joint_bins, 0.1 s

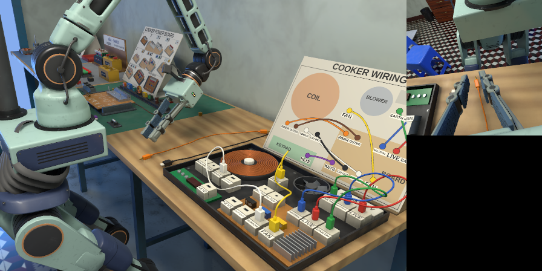R joints 7 36 1 117 -11 77 -5, 243 -71 875, -76 -10 -64, -12 99 -1, 25. Torso joints 303. Base. Camera -195 -942 1257, 53 76 -38, 82 -58 0

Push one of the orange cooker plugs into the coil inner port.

128 130 128 130 128 124 129 46 128 128 128 128
